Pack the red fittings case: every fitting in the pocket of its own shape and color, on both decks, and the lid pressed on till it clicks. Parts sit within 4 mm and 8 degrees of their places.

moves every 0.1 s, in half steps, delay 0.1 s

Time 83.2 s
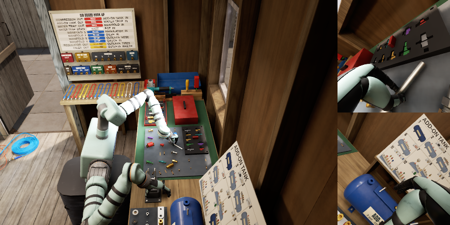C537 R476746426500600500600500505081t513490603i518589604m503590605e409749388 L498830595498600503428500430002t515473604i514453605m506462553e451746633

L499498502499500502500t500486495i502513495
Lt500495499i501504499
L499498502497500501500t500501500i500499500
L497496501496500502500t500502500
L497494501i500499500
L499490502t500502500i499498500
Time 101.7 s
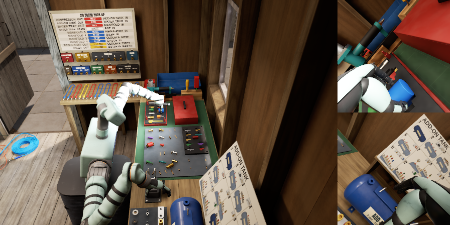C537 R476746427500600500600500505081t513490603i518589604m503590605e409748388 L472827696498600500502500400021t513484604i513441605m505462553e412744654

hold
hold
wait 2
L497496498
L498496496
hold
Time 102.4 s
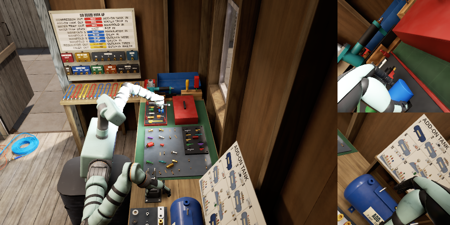C537 R476746427500600500600500505081t513490603i518589604m503590605e409748388 L472828696498600500502500400021t513484604i513441605m505462553e412744654

hold
hold
L497496501498500499500t500493499i501507499
L499496502497500501500t499500500i500501500
L500496500497500501500t500501500i500499500
L498496499t500501500i500498500
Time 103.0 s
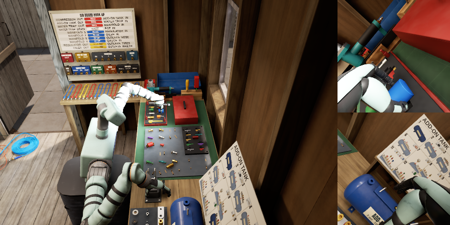C537 R476746427500600500600500505081t513490603i518589604m503590605e409748388 L472828696498600498502498400022t512486605i513440606m505462553e412744654

L497494501498500499500t500502500i500498500
L498488499t500503500i500498500
L498466496t500508500i500490500m500501504
L497444489500498500500t500506500m500501506
L492432464500494500500m500501507
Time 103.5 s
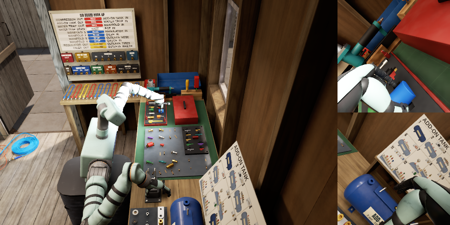C537 R476746427500600500600500505081t513490603i518589604m503590605e409748388 L472823696498600497503497400031t512491605i512433606m505463555e409741654

L485432434500492500500t500501500m500500505
L482452408500490500500m500500504
L479476393500486500500
L479492386500486500500
L479498383499486502500
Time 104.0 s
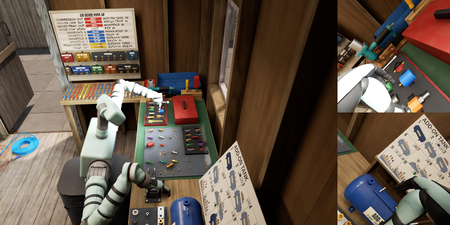C537 R476746427500600500600500505081t513490603i518589604m503590605e409748388 L467811673500600499512499401035t512493605i513428606m505464562e401736654

L478498385499484502500
L478498385499484502500
L478500385499484502500
L479500383499484502500e554508496
L479500383499484502500e566506492
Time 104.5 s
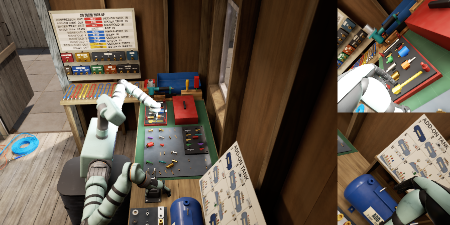C537 R476746427500600500600500505081t513490603i518589604m503590605e409748388 L461811642500600499526499404035t512493605i513428606m505464562e410738653

L479498383499484502500
L478498385499486502500
L478500385499486502500
L478500385499486502500
L478504392499486502500
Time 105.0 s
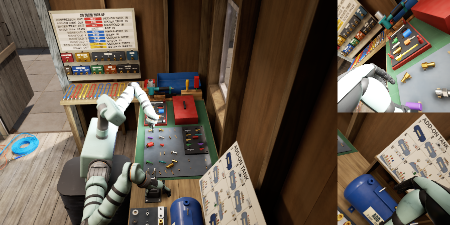C537 R476746426500600500600500505081t513490603i518589604m503590605e409748388 L455811610500600500539500408035t512493605i513428606m505464562e434743646

L481522413499488502500e584536451
L485538437499492502500
L491538466
L495532490
L497518498
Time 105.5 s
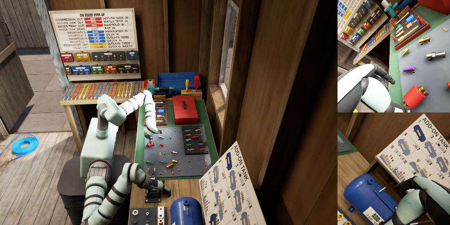C537 R476746426500600500600500505081t513490603i518589604m503590605e409748388 L451818592499600501546501411035t512493605i513428606m505464562e448753636

L497502501498498499500
hold
L499498502
hold
hold
